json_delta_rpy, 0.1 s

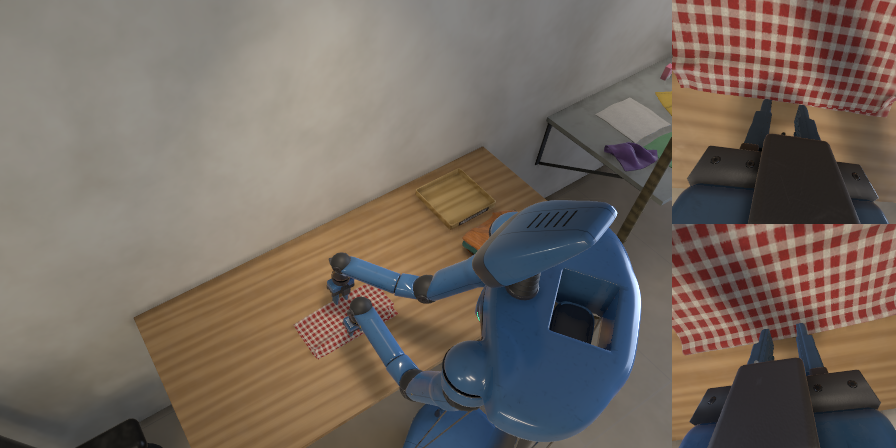R 619 -205 865, 3 4 -100, 55 83 5, 33. L 514 -100 865, 15 -13 -98, -58 -81 1, 33. Base. Camera 94 866 2741, 28 -58 -77, -91 -41 -3

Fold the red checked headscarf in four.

{"right": {"position": {"x": 3.9, "y": 0.4, "z": -2.1}, "rotation": {"roll": -0.7, "pitch": 0.7, "yaw": 0.0}}, "left": {"position": {"x": 0.6, "y": -6.6, "z": -2.0}, "rotation": {"roll": 0.2, "pitch": 0.2, "yaw": 0.3}}}
